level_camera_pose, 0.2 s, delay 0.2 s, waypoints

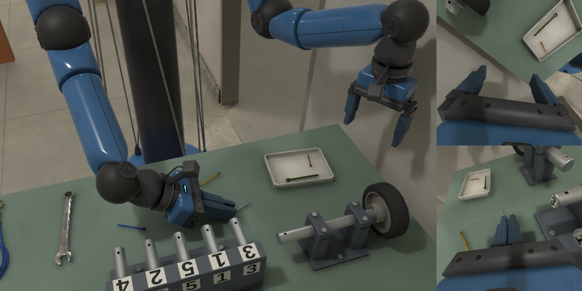R 13 643 516, 84 53 15, 17 0 -99, 6. L 307 544 644, 0 100 -3, -72 2 69, 94. Camera 661, -1 68 74, 100 1 0
R503661379584553515517500401006 L577636411500600497428502569094

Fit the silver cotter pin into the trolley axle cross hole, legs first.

R505650377581558508518488402000
